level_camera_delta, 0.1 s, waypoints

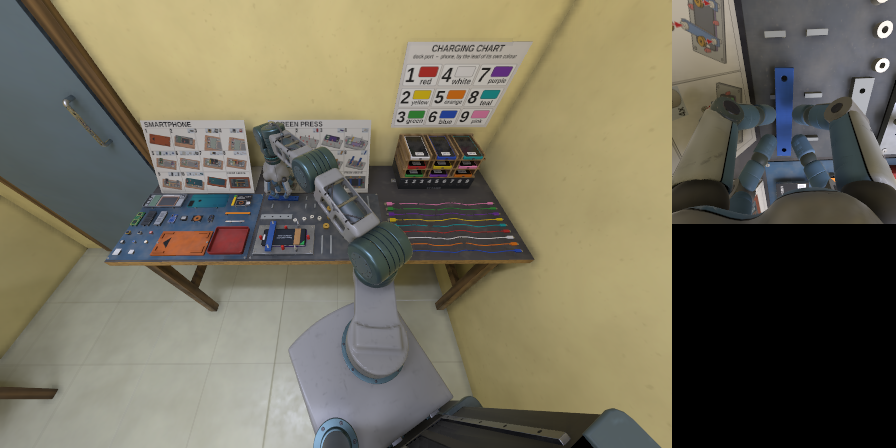R -229 666 695, 0 100 0, -73 0 -68, 33, tips 0 -26 157, 26 0 157, 0 26 157, -26 0 157. Base. Head -27 52. Camera 717, 0 79 62, 100 0 0

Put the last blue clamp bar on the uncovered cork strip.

R499518500500500500501t500500500i501500500m500500500r500500500 B500500500 E501499
